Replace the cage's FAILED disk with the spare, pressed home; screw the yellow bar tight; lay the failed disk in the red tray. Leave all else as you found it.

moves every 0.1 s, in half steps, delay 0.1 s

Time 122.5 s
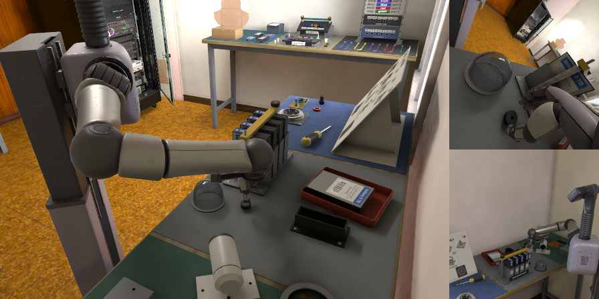C531 R511632414499600500496500600041t513512604i520566605m505565605r492534555e449569365

hold
hold
hold
R499512503
R499526503
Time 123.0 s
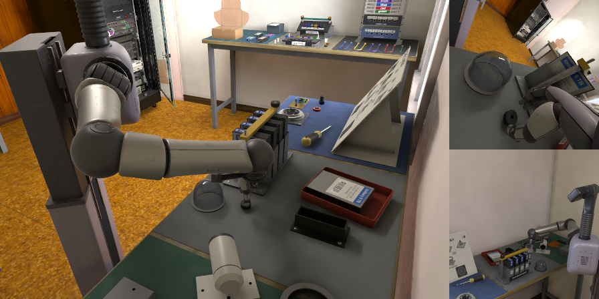C531 R511632414499600500496500600041t513512604i520566605m505565605r492534555e449568365

R500534500
R500532500t499504500i500496500m500496500
R500520500t499505500i500495500
Rt500505500i500495500m500496500
Rt500504500i500495500m500496500
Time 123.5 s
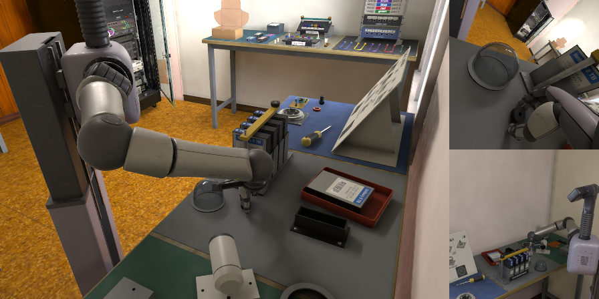C531 R511638414499600500496500600034t512516604i520562605m505562605r492534555e452565366

Rt500504500i500495500m500496500
Rt500504500i500495500m500496500
Rt500504500i500495500m500496500
Rt500504500i500494500m500496500
Rt500499500i500499500m500496500
